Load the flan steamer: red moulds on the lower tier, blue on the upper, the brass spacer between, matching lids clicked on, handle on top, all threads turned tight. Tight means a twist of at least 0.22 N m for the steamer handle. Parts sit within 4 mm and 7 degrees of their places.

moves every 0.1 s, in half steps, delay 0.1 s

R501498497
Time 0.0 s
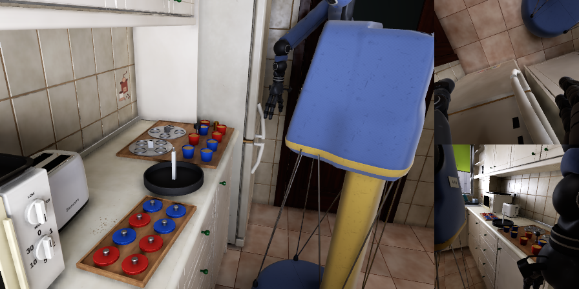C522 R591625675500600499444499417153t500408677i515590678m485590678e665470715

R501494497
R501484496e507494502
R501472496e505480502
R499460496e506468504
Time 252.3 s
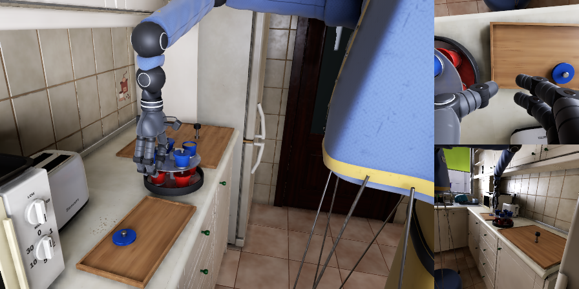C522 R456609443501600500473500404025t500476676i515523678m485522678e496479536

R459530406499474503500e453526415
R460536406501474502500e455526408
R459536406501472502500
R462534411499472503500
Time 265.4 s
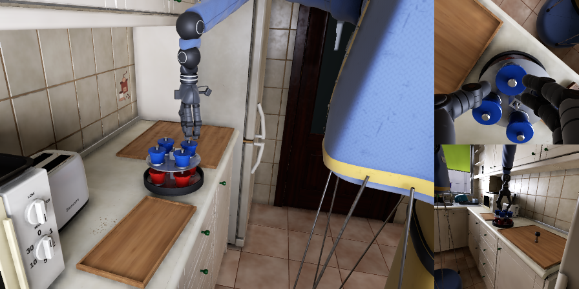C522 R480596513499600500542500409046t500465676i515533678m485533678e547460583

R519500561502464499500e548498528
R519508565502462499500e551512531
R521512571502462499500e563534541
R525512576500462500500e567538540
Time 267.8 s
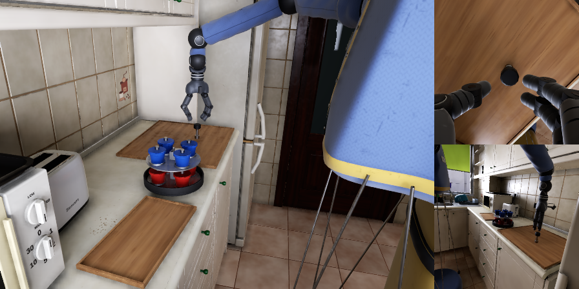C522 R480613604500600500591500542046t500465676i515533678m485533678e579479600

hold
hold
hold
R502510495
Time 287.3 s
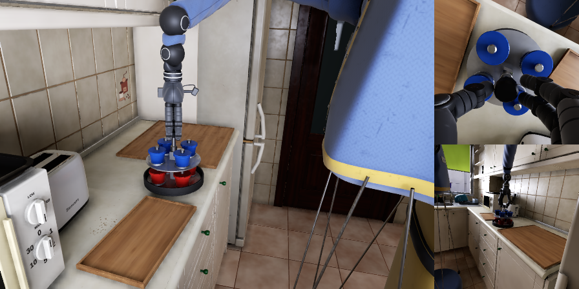C522 R467595497500600500533500406038t500469676i515529678m485530678e529458570

R501498497500400500500e497480491
R501498497501400502500
R501496496501400502500e495476487
R501496496500402500500
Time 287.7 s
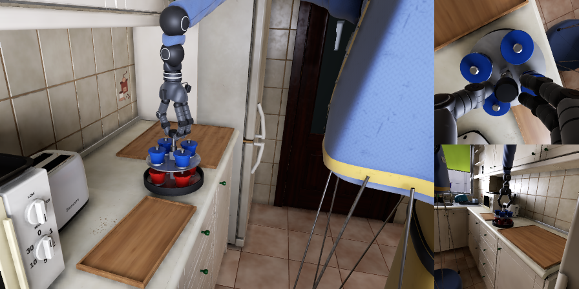C522 R467595498500600500591500459038t500469676i515529678m485530678e529453567

R501498496500400500500e495476487
R501498497500400500500
R501496496501400502500
R503498497501400502500e495478485
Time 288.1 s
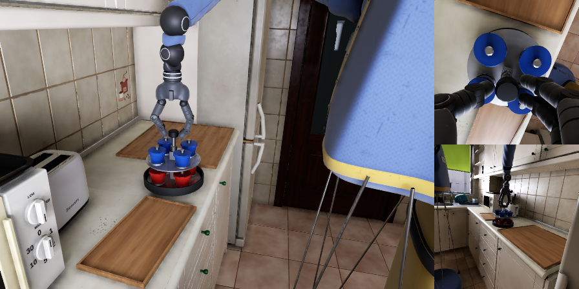C522 R467595497500600500596500529038t500469676i515529678m485530678e527448564

R503496497500398500500
R503496497500396500500
R501498496500396500500e493476481
R501498497501396502500
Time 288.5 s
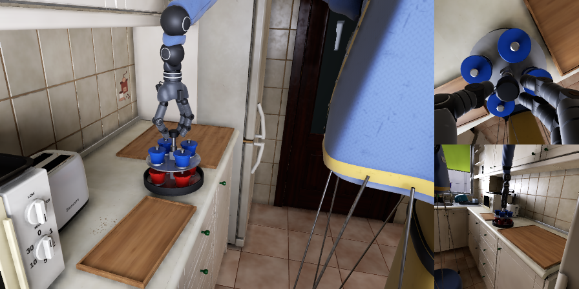C522 R467595497501600500558500581038t500469676i515529678m485530678e526442560

R501496496501396502500
R503496497500396500500e494474477
R503496497500396500500
R502498495500398500500
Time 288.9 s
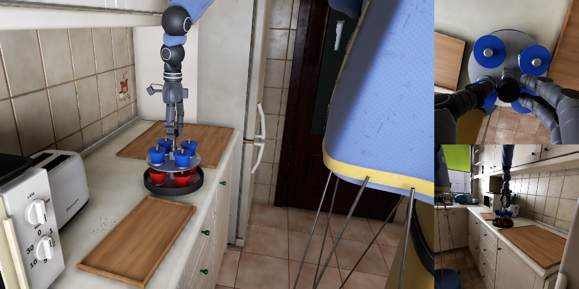C522 R468595497500600500478500598038t500469676i515530678m485530678e525435555

R501496497500410500500e497498497
R502498499500428500500e506524523
R502498499500456500500e508534529
hold
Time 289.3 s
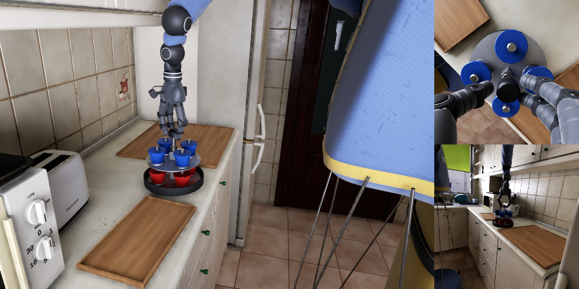C522 R468595497501600499434501575038t500469676i515530678m485530678e525437556

hold
hold
hold
hold
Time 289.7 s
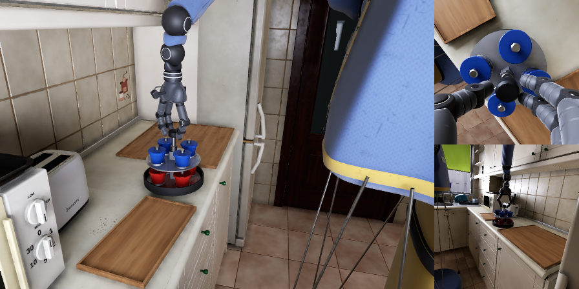C522 R467595497501600500431501573038t500469676i515530678m485530678e525438556

Rt500505500i500494500m500495500e502516512
Re504524518
Rm500495500e505528521
R501498497500504500500t500504500i500494500m500494500e505526520
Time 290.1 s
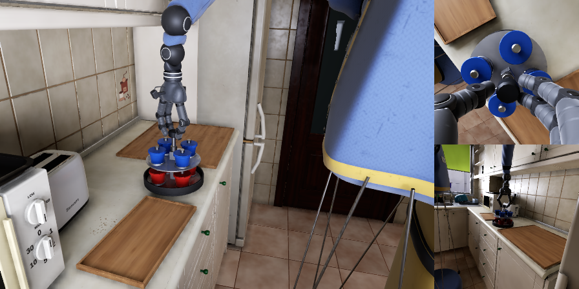C522 R468595497501600500431501573030t500473676i515525678m485526678e526441559

R501498496500524500500t500499500i500494500m500498500e503524516
R501498496500546500500t500501499i500499499
R501498496500572500500t500505498i500497498m500496498
R503498497502592499500t500510497i500494497m500492497
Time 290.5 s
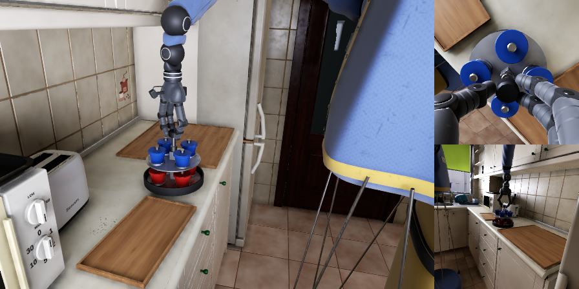C522 R467595497500600499449501586029t500473676i515523678m485525679e527445562

R503498497502600499500t500512497i500491497m500490497e502530516
R503498497500600500500
R503498497500600500500t500510497i500491497e507528519
R504498499500602500500
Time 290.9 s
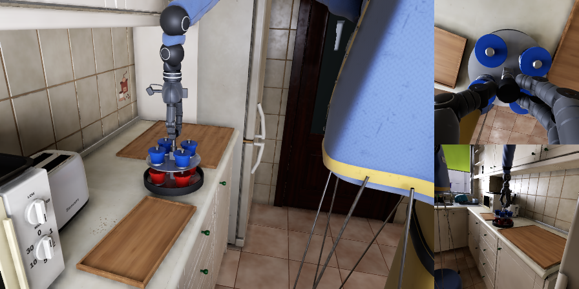C522 R467595497500600499526500597025t500476676i515522678m485524678e528451566

R503498497500602500500
R503498497500600500500e502530512
R505498496499600498500
R505498496501600497500
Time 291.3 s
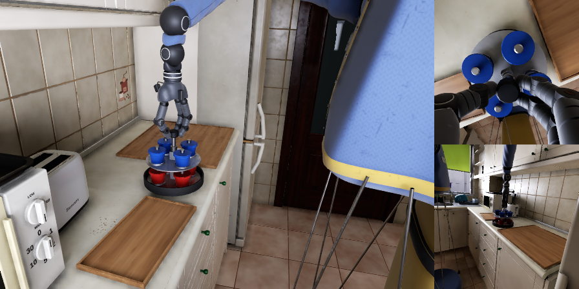C522 R467595498500600499584500555025t500475676i515522678m485523678e529456569

R504498494501600497500e502528512
R504498494500598500500
R504498494500600500500e504526511
R504498494500598500500
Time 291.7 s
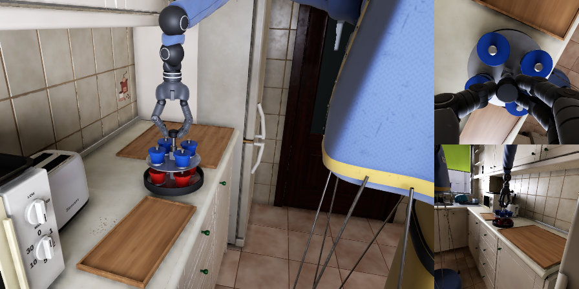C522 R467595498500600500599500486025t500474676i515521677m485523678e530461571

R502498495499600498500e503526509
R502498495499598498500
R502498493499596498500e497508499
R502498495500592500500
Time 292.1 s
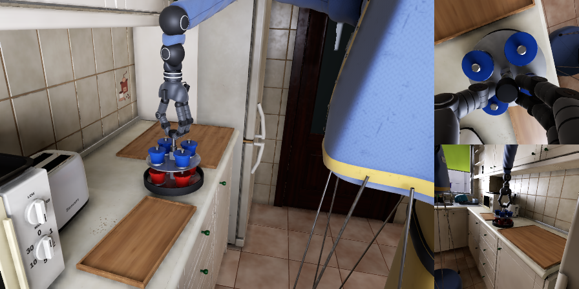C522 R467595498500600500566500425025t500474676i515521677m485523678e531464573

R502498493500594500500e501514504
R502498495500598500500
R501498496499600498500
R501498496499598498500e503522508
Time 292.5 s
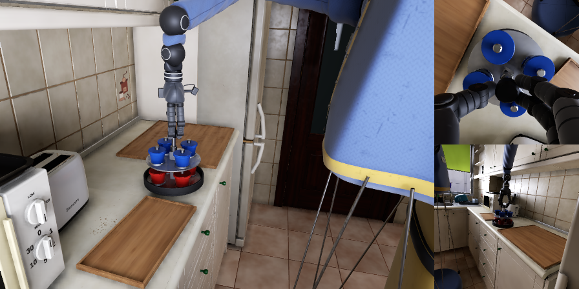C522 R467595498500600500502500400025t500475676i515521677m485523678e531468574

R501498496500598500500
R501498496500600500500
R501498496500602500500e505524509
R501498496500600500500
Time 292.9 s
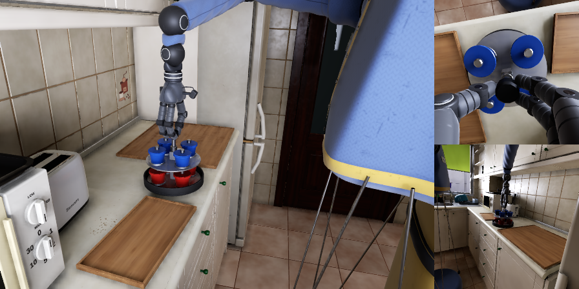C522 R468595498501600500436500423025t500475676i515521677m485523678e532472575

R501498496500600500500
R501498497500600500500e508526512
R501498497500600500500
R501498497500590500500e503504503
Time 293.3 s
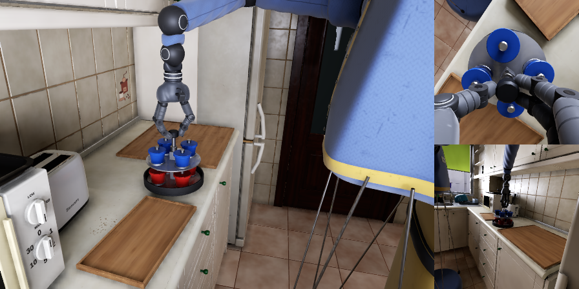C522 R468595497501600500403501476025t500475676i515521677m485523678e532477576

R501498497500574500500e497470492
R501498497501552502500e496458489
R501498497501526502500
R501498497500508500500t500512496i500493498m500493498
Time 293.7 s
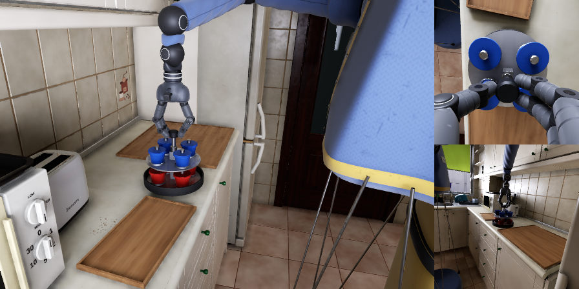C522 R467595497500600500403500523025t500475676i515521677m485523678e531471575

hold
hold
Rt500506498i500496499m500496499
R501498497500494500500t500501500i500499500m500499500
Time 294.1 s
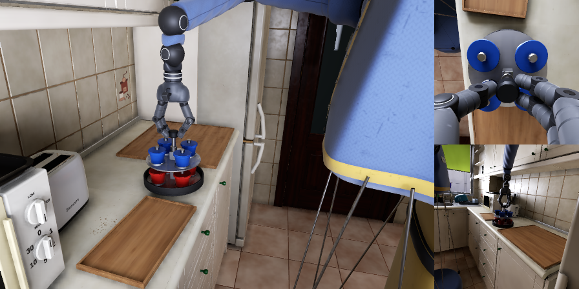C522 R467595497501600500403501524025t500475676i515522678m485523678e531471575

R502498499500476500500t500499500i500501500m500501500
R502498499501454502500t500497500i500503500m500503500e502492499
R501498497501428502500t500496500i500504500m500504500
R501498497500408500500m500504500e498482494
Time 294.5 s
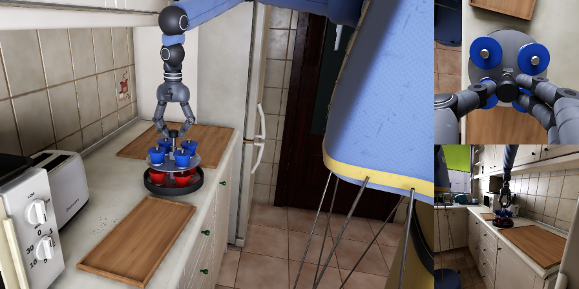C522 R467595498500600500400500493032t500471676i515525678m485526678e531469574

R501498497500400500500t500497500i500502500
R501496496500400500500t500499500i500503500m500503500e498482494
R501496496500400500500
R501496497500400500500e497480492
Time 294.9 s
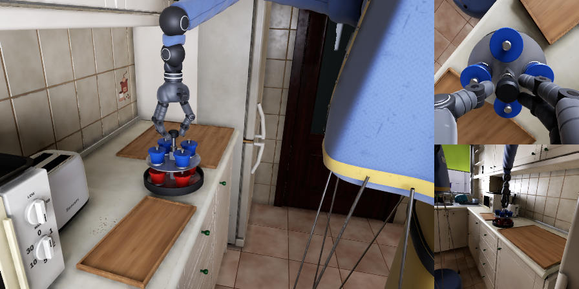C522 R467595498500600500430500429037t500469676i515528678m485529678e531464573

R501498497500402500500
R499498498501402502500i500501500e496476489
R499498498501400502500
R501496496500400500500
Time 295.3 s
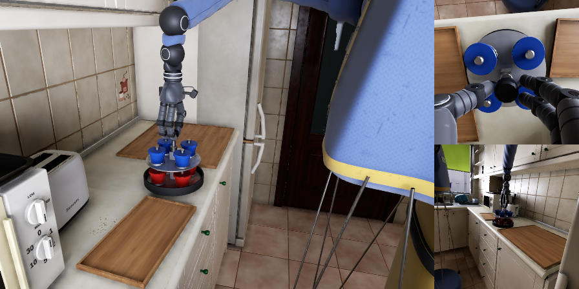C522 R467595498500600500493500400038t500469676i515529678m485530678e530459570

R501496496500400500500e493480487
R501498496500400500500
R501498497500400500500e496476489
R501496496501400502500
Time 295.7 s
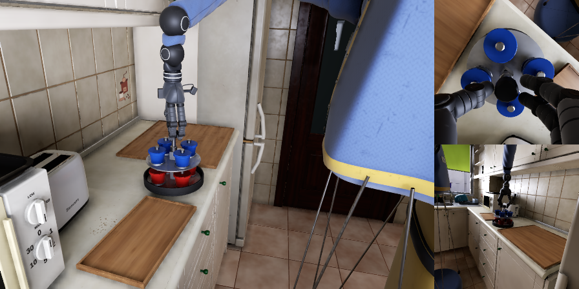C522 R467595497501600500554499416038t500469676i515529678m485530678e529454568

R501496497501398502500e495476487
R501498496500398500500
R501496497500396500500
R501496496500396500500e494476483
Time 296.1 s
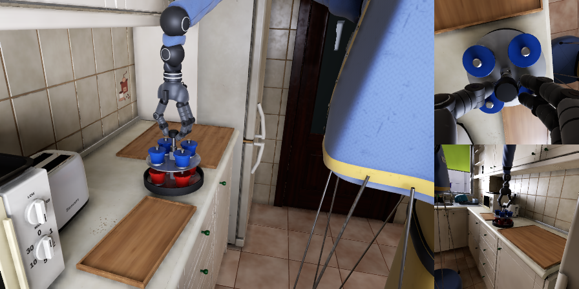C522 R467595497501600500599499483038t500469676i515529678m485530678e527449565

R501498497501398502500
R501496496501396502500e493476479
R502498495500396500500
R502496495500396500500e493474479
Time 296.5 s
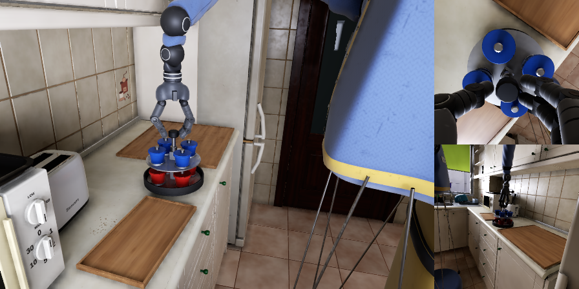C522 R467595497500600500584500555038t500469676i515529678m485530678e526443560

R501496497500396500500
R503496497500396500500
R502498495500398500500e493478479
R503498497500396500500
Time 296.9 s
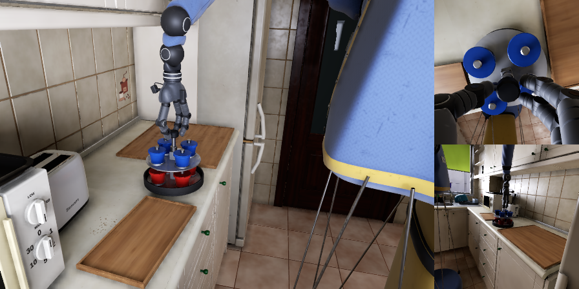C522 R467595497501600500533500594038t500469676i515529678m485530678e525437555

R501498496500398500500e491476475
R501496497501398502500
R502496499501404502500
R501498497500422500500e505510515
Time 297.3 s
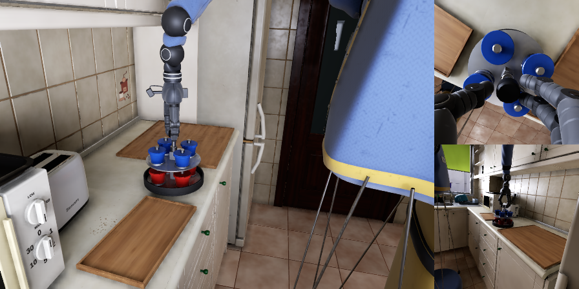C522 R468595497500600500453500588038t500469676i515529678m485530678e523431550

R501498497500444500500e507536532
R502498499500472500500
hold
hold
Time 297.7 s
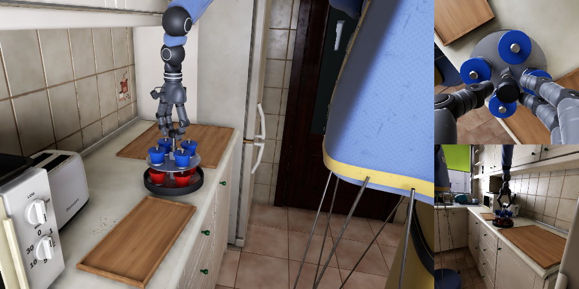C522 R468595498500600500432500574038t500469676i515529678m485530678e525435554

hold
hold
Rt500502500i500497500m500497500e502516512
Rt500505500i500495500m500494500e505524520
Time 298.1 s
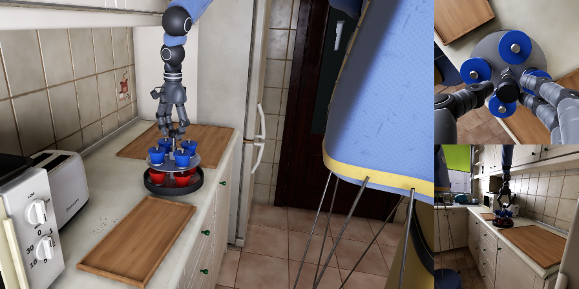C522 R467595497500600500432500574038t500469676i515529678m485530678e525436555

Re506528523
R502498499500506500500t500504500i500495500m500494500e506532523
R501498496500524500500t500499500i500495500m500494500e509552537
R501498497500546500500t500499500i500495500m500499499e509556537
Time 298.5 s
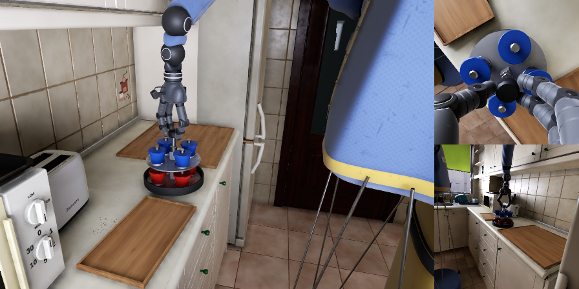C522 R468595497500600500435500576029t500473677i515524678m485525679e526442560

R501500497500572500500t500502500i500499500m500497499
R502500495500592500500t500508498i500497498m500494497
R502498495501598497500t500512496i500494497m500491497
R503498497499600498500t500512496i500492497m500489497e503532514
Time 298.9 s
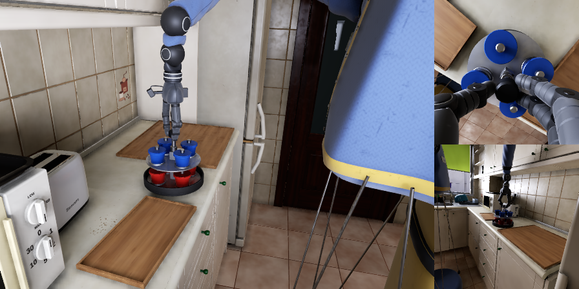C522 R467595497500600500493500600027t500474676i515523678m485524678e528450565

R503498497500600500500i500491497
R503496497500600500500
R503496497500598500500e505528513
R503498497500598500500
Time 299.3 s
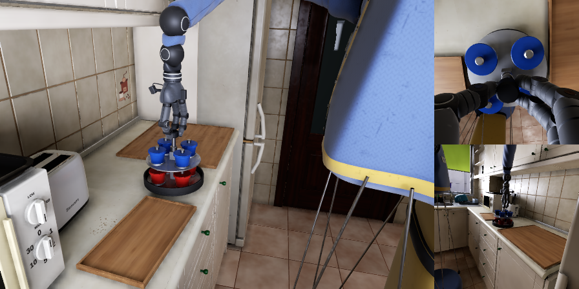C522 R467595497500600499553500585026t500475676i515522677m485523678e529455568

R504498494502600499500
R502498495500600500500e505526513
R502498495500600500500
R502496495500600500500
